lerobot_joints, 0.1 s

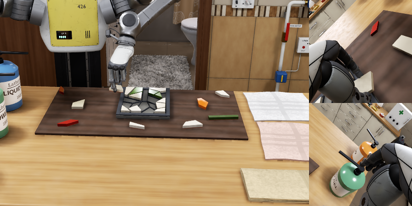R joints 90 69 -45 94 -100 96 -137, 614 -238 322, 0 0 -100, 100 0 0, 104, tips 9 -10 133, 25 112 135, 7 113 135, -11 113 131. L joints 112 70 -121 131 53 -38 79, 593 164 82, -1 1 -100, -91 41 2, 17, tips 15 -28 134, 16 -75 136, 7 -47 69, -11 -45 61. Torso joints 616. Base. Camera 2103 89 733, -89 13 -43, 13 99 1
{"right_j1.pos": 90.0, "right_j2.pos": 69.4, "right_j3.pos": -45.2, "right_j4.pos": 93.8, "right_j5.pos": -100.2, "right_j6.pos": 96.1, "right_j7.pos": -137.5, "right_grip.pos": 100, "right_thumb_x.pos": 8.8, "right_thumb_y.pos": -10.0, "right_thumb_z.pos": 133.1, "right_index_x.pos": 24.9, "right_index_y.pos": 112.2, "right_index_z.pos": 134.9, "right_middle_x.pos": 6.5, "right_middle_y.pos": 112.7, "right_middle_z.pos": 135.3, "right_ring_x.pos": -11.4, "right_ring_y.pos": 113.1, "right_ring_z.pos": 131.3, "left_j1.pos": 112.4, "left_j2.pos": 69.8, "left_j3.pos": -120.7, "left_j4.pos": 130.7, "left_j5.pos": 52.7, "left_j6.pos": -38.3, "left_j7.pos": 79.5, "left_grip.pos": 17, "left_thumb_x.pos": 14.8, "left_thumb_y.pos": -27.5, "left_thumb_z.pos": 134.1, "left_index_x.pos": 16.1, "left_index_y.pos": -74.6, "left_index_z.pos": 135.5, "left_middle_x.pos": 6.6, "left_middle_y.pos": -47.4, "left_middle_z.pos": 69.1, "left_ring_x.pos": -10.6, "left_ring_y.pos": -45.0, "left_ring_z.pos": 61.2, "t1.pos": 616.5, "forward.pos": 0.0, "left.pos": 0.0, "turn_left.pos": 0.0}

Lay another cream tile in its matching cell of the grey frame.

{"right_j1.pos": 90.0, "right_j2.pos": 69.5, "right_j3.pos": -45.3, "right_j4.pos": 93.8, "right_j5.pos": -100.2, "right_j6.pos": 96.2, "right_j7.pos": -137.5, "right_grip.pos": 100, "right_thumb_x.pos": 8.8, "right_thumb_y.pos": -9.9, "right_thumb_z.pos": 133.1, "right_index_x.pos": 24.9, "right_index_y.pos": 112.2, "right_index_z.pos": 134.9, "right_middle_x.pos": 6.5, "right_middle_y.pos": 112.7, "right_middle_z.pos": 135.4, "right_ring_x.pos": -11.4, "right_ring_y.pos": 113.0, "right_ring_z.pos": 131.4, "left_j1.pos": 116.6, "left_j2.pos": 70.2, "left_j3.pos": -126.6, "left_j4.pos": 125.7, "left_j5.pos": 64.2, "left_j6.pos": -23.9, "left_j7.pos": 56.8, "left_grip.pos": 2, "left_thumb_x.pos": 14.7, "left_thumb_y.pos": -39.1, "left_thumb_z.pos": 131.8, "left_index_x.pos": 17.8, "left_index_y.pos": -62.6, "left_index_z.pos": 132.3, "left_middle_x.pos": 6.6, "left_middle_y.pos": -47.9, "left_middle_z.pos": 68.0, "left_ring_x.pos": -10.6, "left_ring_y.pos": -46.0, "left_ring_z.pos": 60.7, "t1.pos": 616.2, "forward.pos": 0.1, "left.pos": 0.1, "turn_left.pos": 0.0}
